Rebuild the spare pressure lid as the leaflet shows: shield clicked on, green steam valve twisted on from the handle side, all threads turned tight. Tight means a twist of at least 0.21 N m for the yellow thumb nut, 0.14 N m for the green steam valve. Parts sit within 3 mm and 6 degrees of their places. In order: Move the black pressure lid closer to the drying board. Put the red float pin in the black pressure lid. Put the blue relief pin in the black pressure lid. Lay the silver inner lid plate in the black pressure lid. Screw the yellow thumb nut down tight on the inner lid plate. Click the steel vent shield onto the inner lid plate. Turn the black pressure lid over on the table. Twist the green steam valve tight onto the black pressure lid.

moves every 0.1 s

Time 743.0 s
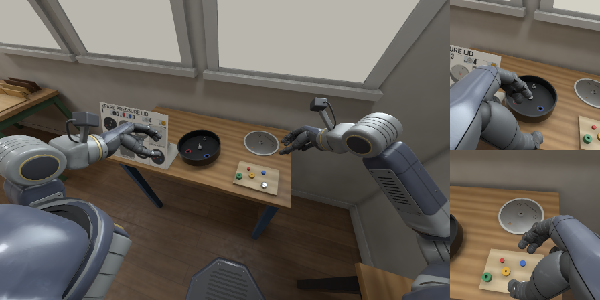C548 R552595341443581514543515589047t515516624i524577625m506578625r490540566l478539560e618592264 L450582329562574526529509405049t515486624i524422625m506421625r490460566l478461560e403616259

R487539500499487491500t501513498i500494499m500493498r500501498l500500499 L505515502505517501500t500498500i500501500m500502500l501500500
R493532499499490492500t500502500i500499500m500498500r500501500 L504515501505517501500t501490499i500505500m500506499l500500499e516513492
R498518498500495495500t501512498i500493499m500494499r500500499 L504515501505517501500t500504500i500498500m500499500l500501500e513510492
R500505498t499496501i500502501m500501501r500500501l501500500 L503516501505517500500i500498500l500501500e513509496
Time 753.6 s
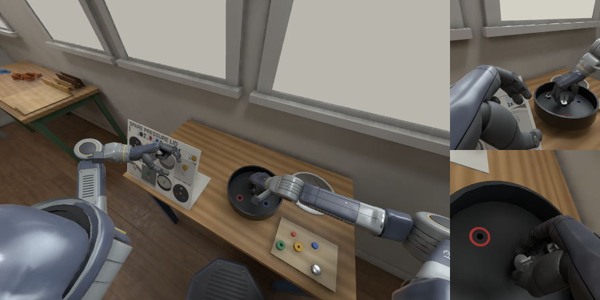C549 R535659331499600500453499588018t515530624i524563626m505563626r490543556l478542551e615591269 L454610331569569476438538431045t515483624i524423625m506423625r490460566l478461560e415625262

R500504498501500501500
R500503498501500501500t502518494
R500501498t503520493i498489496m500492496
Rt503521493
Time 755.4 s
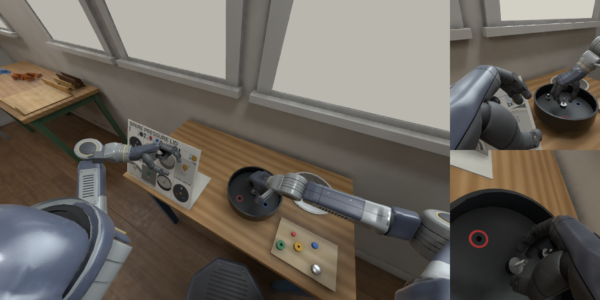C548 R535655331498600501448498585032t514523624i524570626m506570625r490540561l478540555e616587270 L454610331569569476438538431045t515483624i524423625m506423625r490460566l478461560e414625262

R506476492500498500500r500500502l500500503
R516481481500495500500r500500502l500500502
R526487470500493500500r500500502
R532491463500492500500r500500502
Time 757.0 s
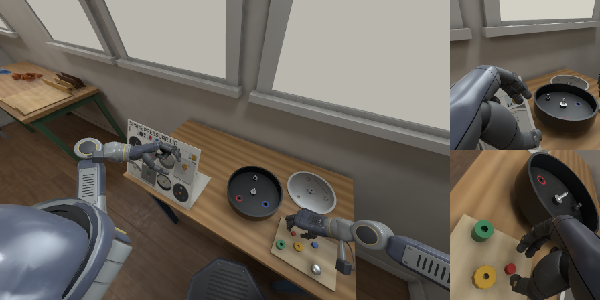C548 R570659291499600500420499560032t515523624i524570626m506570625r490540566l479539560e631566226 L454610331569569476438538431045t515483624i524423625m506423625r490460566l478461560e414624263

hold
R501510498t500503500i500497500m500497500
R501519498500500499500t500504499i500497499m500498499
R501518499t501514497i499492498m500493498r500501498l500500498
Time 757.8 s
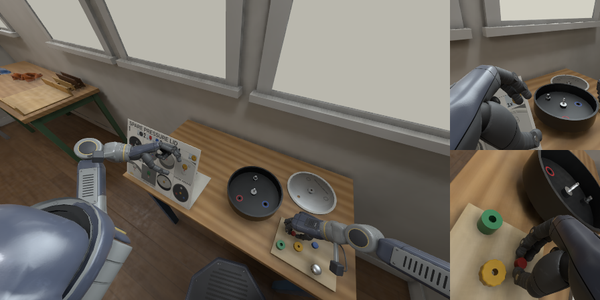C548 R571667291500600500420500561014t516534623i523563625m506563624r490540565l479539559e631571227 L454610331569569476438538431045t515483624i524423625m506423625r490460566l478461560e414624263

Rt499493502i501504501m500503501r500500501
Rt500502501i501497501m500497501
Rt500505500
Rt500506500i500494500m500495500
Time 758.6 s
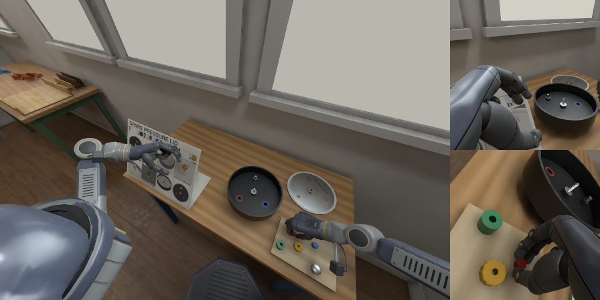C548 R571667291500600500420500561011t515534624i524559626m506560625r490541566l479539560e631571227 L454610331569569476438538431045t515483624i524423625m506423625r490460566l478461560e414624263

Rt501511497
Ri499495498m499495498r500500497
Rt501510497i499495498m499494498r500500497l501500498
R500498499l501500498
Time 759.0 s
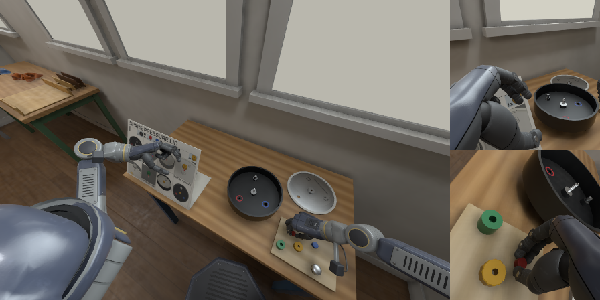C548 R571667291500600500420500560009t515536624i524559625m506560625r490540562l479539556e631571227 L454610331569569476438538431045t515483624i524423625m506423625r490460566l478461560e414624263

R500488499r500500497l500500498e500495494
R498475500500502500500r500500497l500500498e500490489
R494465503500506500500e502478496
R487459507500508500500t500510497r500501497l500501498e503472506
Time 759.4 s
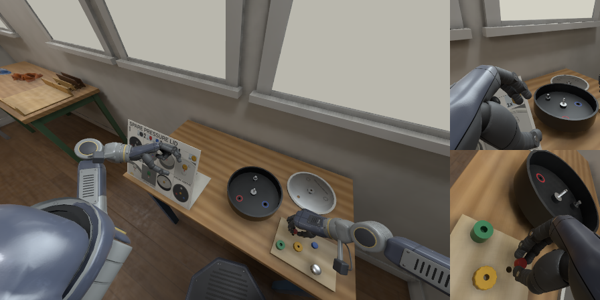C548 R570657292500600500423500564009t515536624i524559625m506560625r490540559l479539554e631566225 L454610331569569476438538431045t515483624i524423625m506423625r490460566l478461560e414624263

R476462514500509500500e502494508
R467470520500510500500e500521515
R462480525500511500500r499501499l500501499e499539526
R459488528500511500500
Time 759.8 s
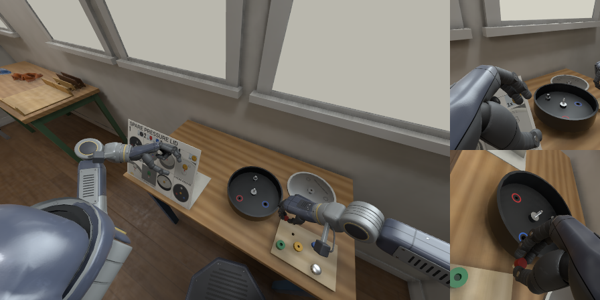C548 R559645299501600500431501573009t515536624i524559625m506560625r490541557l479540552e631572232 L454610331569569476438538431045t515483624i524423625m506423625r490460566l478461560e414624263

R457494529501511500500
R456499529501511500500r500501499l500501499
R456504528500511500500
R456508527500511500500e465536551
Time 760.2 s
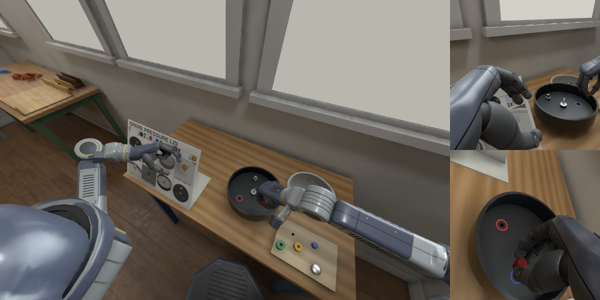C548 R537644313501600500446501584009t515536624i524559625m506560625r490542556l478542551e621593255 L454610331568569476438538431045t515483624i524423625m506423625r490460566l478461560e414624263

R457512527501511500500e461531546
R460516526501511500500e459527539
R470520518501508500500e468520524
R482521510501505500500
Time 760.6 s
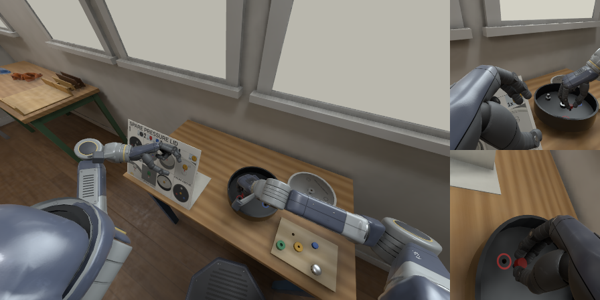C549 R521649323501600499458501591009t515536624i524559625m506560625r490542556l478542551e604605271 L454610331569569476438538431045t515483624i524423625m506423625r490460566l478461560e415624262

R493514504
hold
hold
hold
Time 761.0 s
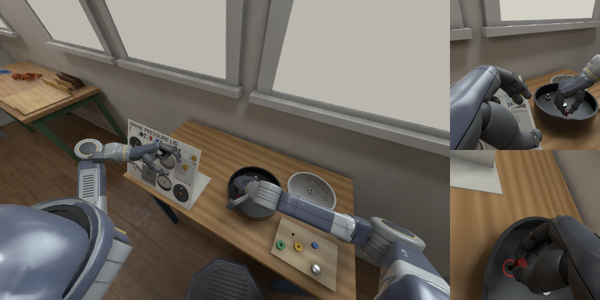C548 R518654325501600500461500592009t515536624i524559625m506560625r490542556l478542551e602607272 L454611331569569476438538431045t515483624i524423625m506423625r490460566l478461560e415625262

R501501500500500501500
R502503500
R502504499
R501504499
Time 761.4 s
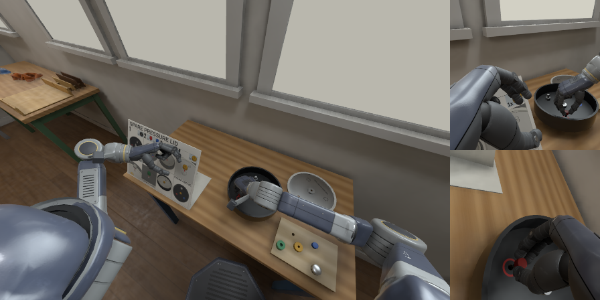C549 R518656325500600500461500592009t515536624i524559625m506560625r490542556l478542551e602607271 L454611331569569476438538431045t515483624i524423625m506423625r490460566l478461560e415625262

R500504499500500501500
R500503499
R501504499
R501506499
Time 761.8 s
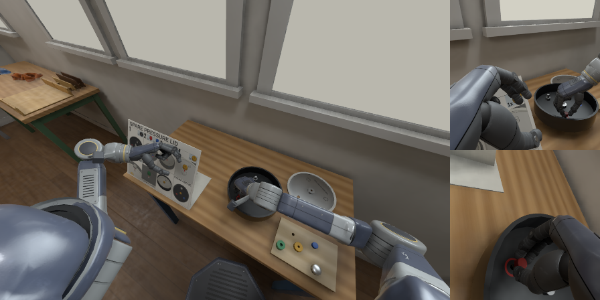C548 R518657325499600500461500592009t515536624i524559625m506560625r490542556l478542551e602608270 L454611331569569476438538431045t515483624i524423625m506423625r490460566l478461560e415625262

R501509499
R501510499
R501507499
hold
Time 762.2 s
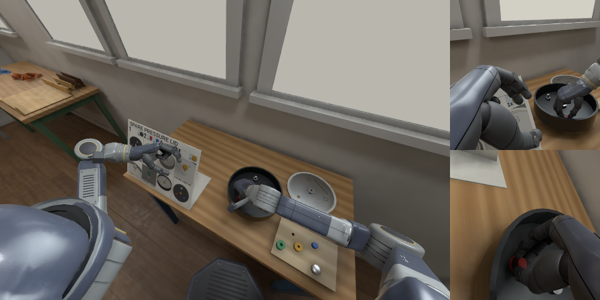C548 R518661325499600500461500592009t515536624i524559625m506560625r490542556l478542551e602610269 L454611331569569476438538431045t515483624i524423625m506423625r490460566l478461560e415625262

hold
R500500500500499500500t500505499i500498500m500497499
R500500500500498500500t500499500i500499500m500499500
R501500500500498500500t500499500i500502500m500502500
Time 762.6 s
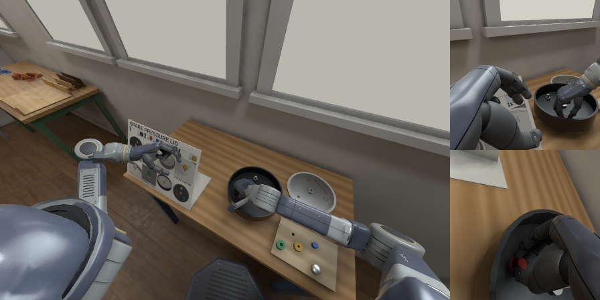C548 R518661326499600500460500592010t515534624i524559625m506560625r490542556l478542551e602609269 L454611331569569476438538431045t515483624i524423625m506423625r490460566l478461560e415625263

R501501499500497500500t500498500i500503500m500503500
R501501499500497500500t500497500i500505500m500505500
R501498499500497500500t499491500i500508500m500508500r500499502l500499501
R503488497500497500500t499485500i500511500m500510500r500497503l501497503e506490505
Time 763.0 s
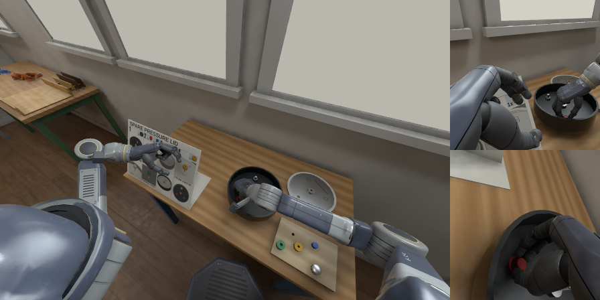C548 R518661326499600499456500590018t516531624i524564625m506565625r490542556l478542551e603608270 L454611331569569476438538431045t515483624i524423625m506423625r490460566l478461560e415625263

R507477494501496500500t499488500r500498506l500499504e512485503
R519474486501494500500t500494500r500499504l500499503e524480491
R532476478500491500500t500499500i500502500r500500503l500501504
R541482473500490500500r500500502l501499504
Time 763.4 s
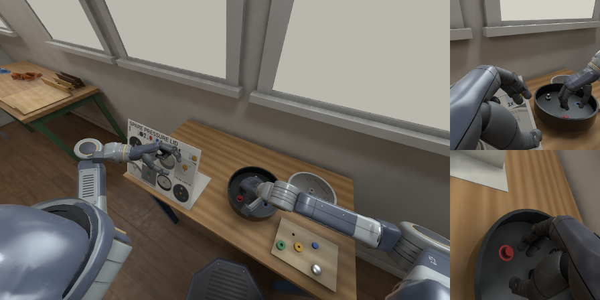C549 R525652321500600500449500586037t515520624i524572625m506572625r490540561l478540555e613599265 L454610331569568476438538431045t515483624i524423625m506423625r490460566l478461560e415624262

R544488471499489500500t500501500r500500502l501499504
R544492470499489500500r500500502e534456457
R544495471500489500500r500500502e528450457
R544497471500489500500r500500502e522442460
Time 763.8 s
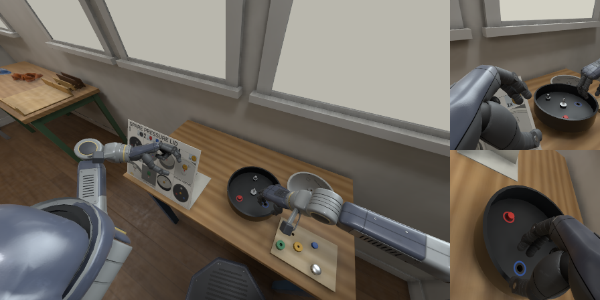C548 R543647310500600500436500577037t515521624i524573625m506572625r490540564l479539559e628581246 L454610331569569476438538431045t515483624i524423625m506423625r490460566l478461560e414625263

R543499470499489500500r500500502e514438467
R540501473499490500500e506445473 Le500500500
R538502477499492500500e501468469 Le500500499
R539504476500491500500m501501500e497499453
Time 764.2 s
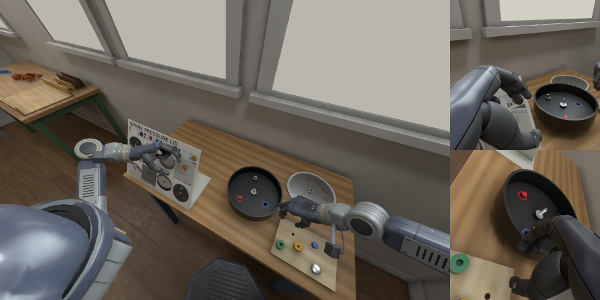C548 R565647297500600500424500565037t515521624i524573625m506572625r490540566l479539559e632559231 L454610331569569476438538431045t515483624i524423625m506423625r490460566l478461560e414625263

R541507473500489500500
R541510471500489500500
R540515472500489500500
R532521478500490500500e491517479
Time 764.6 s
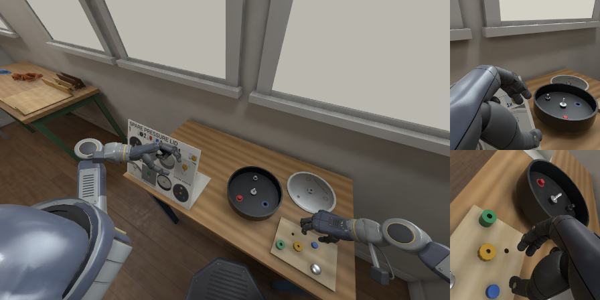C548 R583652285499600500415500553037t515521624i524573625m507573625r490540566l479539559e627567208 L454610331569569476438538431045t515483624i524423625m506423625r490460566l478461560e414624263

R518525487500492500500e496516496
R508520495
R502509498500498499500
hold
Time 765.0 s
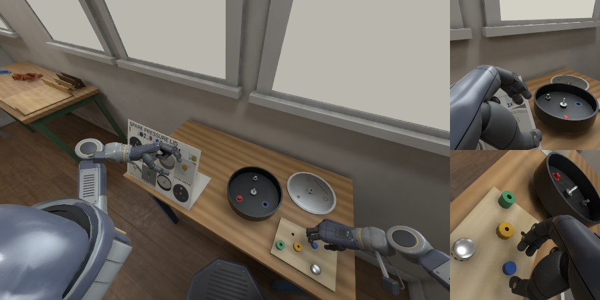C548 R588660282499600500411499546037t515521624i524573625m507573625r490540566l479539559e626573206 L454611331568569476438538431045t515483624i524423625m506423625r490460566l478461560e414624263

hold
hold
hold
hold
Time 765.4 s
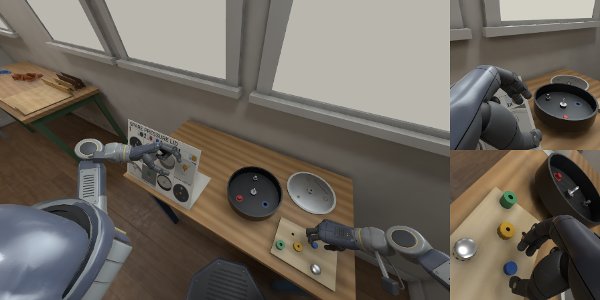C548 R588660282500600500411500546037t515521624i524573625m507573625r490540566l479539559e626573207 L454611331569569476438538431045t515483624i524423625m506423625r490460566l478461560e414625263

R499500501
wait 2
R500499499
hold
R500501499t500504500i500497500m500496500
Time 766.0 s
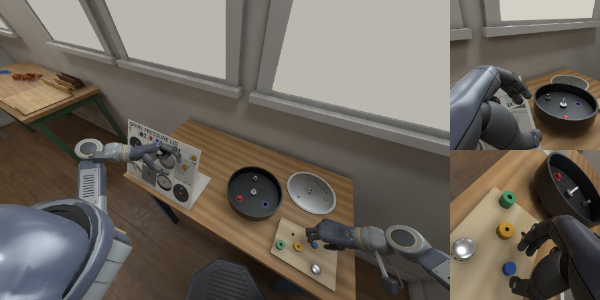C548 R588660282500600500411500546037t515521624i524573625m507573625r490540566l479539559e626573207 L454611331569569476438538431045t515483624i524423625m506423625r490460566l478461560e414625263

R500510498i500498500m500498500
R501518497t500503500i500497500m500497500
R501516498t500503500
R500511498t501507499i499496500m499496499r500501498l500500499
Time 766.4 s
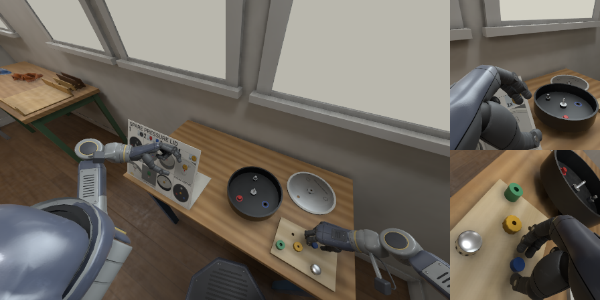C548 R588666282500600500411500546030t515525624i524569625m507570625r490540566l479539559e625577207 L454611331569569476438538431045t515483624i524423625m506423625r490460566l478461560e414625263

R499506499t500499500i500499500m500499500r500501500l500500501
Rt500498500r500500501
Ri500502500l500500501
Rt500497500i500501500m500501500
Rt500503500i500496500m500496500
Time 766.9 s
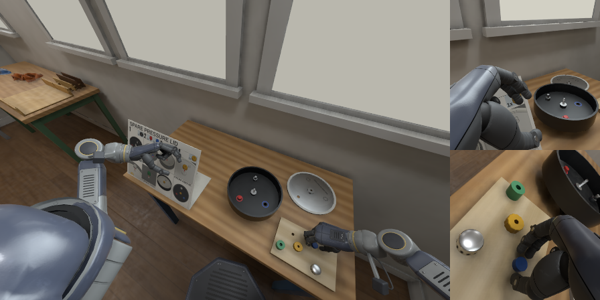C548 R588667282500600500411500546029t515525624i524569625m507569625r490540566l478539560e625578207 L454611331569569476438538431045t515483624i524423625m506423625r490460566l478461560e414625263

Rt500508500i500492500m500492500
Rt500505499i500498499m500498499r500500499l501500499
Rt501509498i499496499m500496499r500500497l501500497
Rt501511497i499495499m499495498
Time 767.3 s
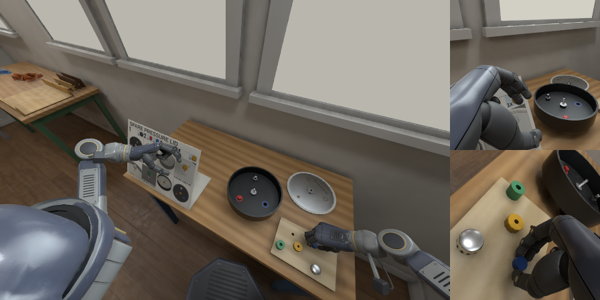C548 R588667282500600500411500546019t515530624i524564625m507564625r490540566l479539560e625578207 L454611331569569476438538431045t515483624i524423625m506423625r490460566l478461560e414625263

Rr500500497l501500497
Rr500500497l501500497
Rm500496499r500500497
R500498499t500509498r500500497l500500498
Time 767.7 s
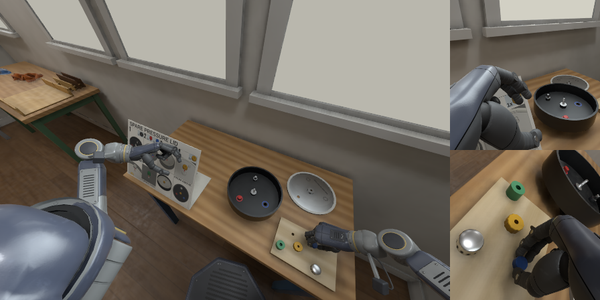C548 R588667282500600500411500546014t516533623i523562625m506562625r490540561l479539555e625578207 L454611331569569476438538431045t515483624i524423625m506423625r490460566l478461560e414625263

R500489499r500500497l500500498e503489501
R498479500500498500500i500495499l500500498
R491472507500493500500
R483468514500488500500i499494498m500495498r500501498l500501498
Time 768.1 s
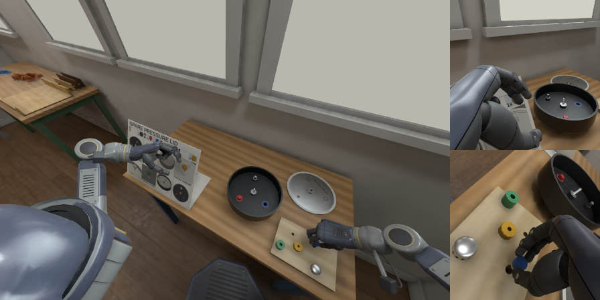C548 R588661282500600500410500544014t515533624i524563626m506562625r491540559l479539553e627572209 L454610331569569476438538431045t515483624i524423625m506423625r490460566l478461560e414624263

R476470521500485500500
R470474526500484500500e511491547
R467478529500484500500t501510497r499501499l500501499e509491554
R466481531500484500500
